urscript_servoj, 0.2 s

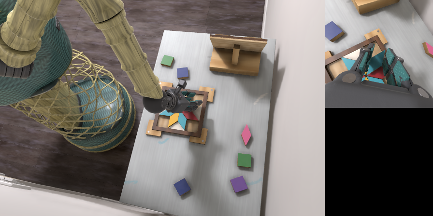R joints 136 6 -35 121 -75 44 -141, 661 -480 68, 56 18 -81, 31 -95 0, 33. Torso joints 596. Camera 600 -919 1077, -6 41 -91, 96 -24 -17
servoj([2.3819, 0.1134, -0.6095, 2.1184, -1.3151, 0.7763, -2.4689])
rq_move(179)
set_torso([0.596])

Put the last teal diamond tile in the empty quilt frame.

servoj([2.3801, 0.1235, -0.6056, 2.1179, -1.3108, 0.7716, -2.4808])
rq_move(201)
